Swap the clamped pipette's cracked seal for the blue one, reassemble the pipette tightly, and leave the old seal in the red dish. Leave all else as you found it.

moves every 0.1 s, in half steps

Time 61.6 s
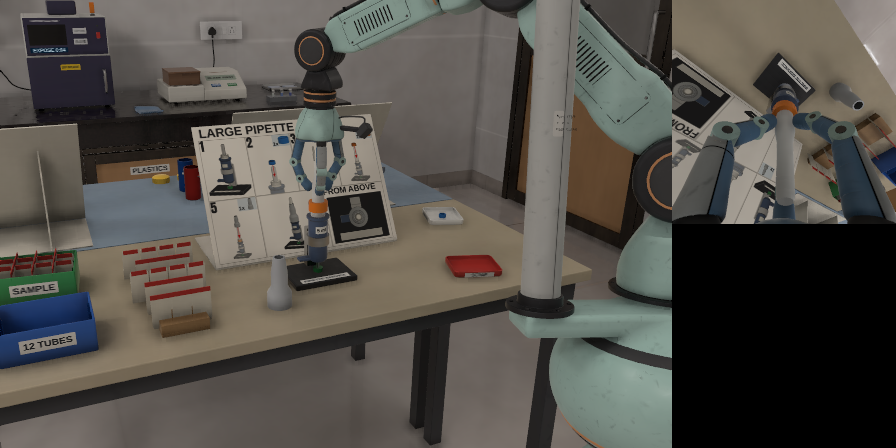C520 R496590550500600500420500440022t500483647i517510647m483510647e569498514

Rt500506500i496498500m504498500
Rt500502499i498499499m502499499
Rt500507496i492495495m508495495
Rt500511494i486491492m514492492
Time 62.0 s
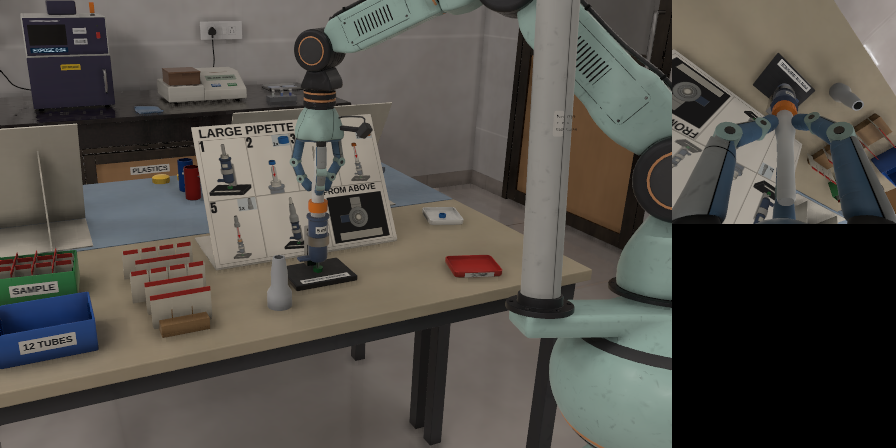C520 R495590549500600500420500439018t500484647i515509646m485509646e569498514

Rt500513493i484490491m516491491
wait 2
R500492500
R500484500
R500482500
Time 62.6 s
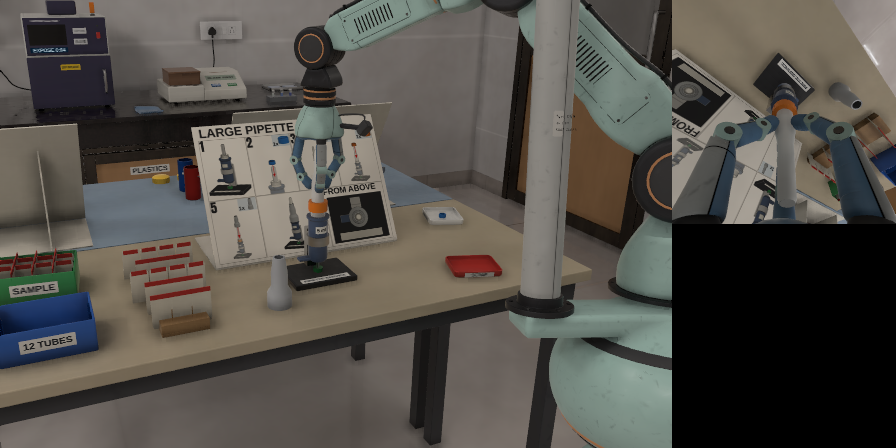C520 R495589549500600500420500439017t500485646i515509646m485509646e570497513

R500478500
R500462500
R502446499
R508438497
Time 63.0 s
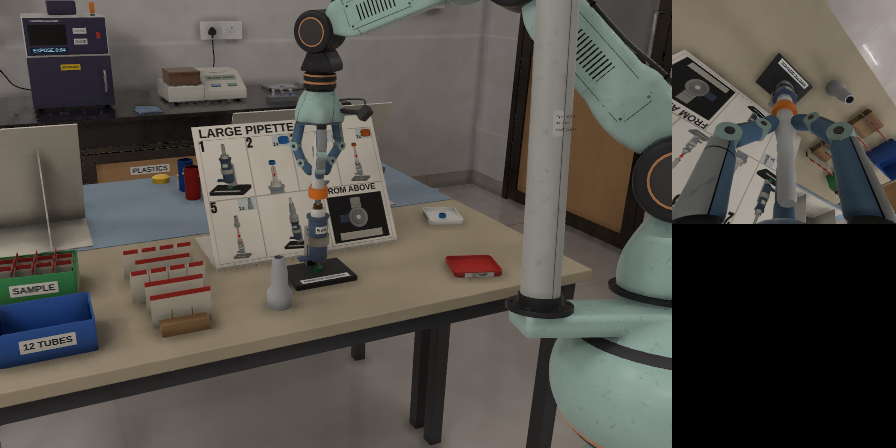C520 R496581549500600500420500439017t500485646i515509646m485509646e571495512

R519440497
R554468491
R587500483
R596538482500504500500
